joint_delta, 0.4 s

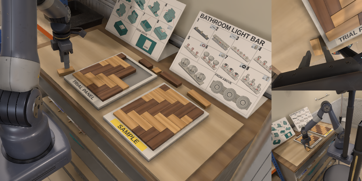R joints -41 32 97 0 51 55, 369 269 68, 0 -1 -100, -24 -97 1, 43. Torso joints 526. Base. Camera -104 -591 741, 56 51 -65, 72 -69 8

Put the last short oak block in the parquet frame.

R503530505501466502500 B500500500
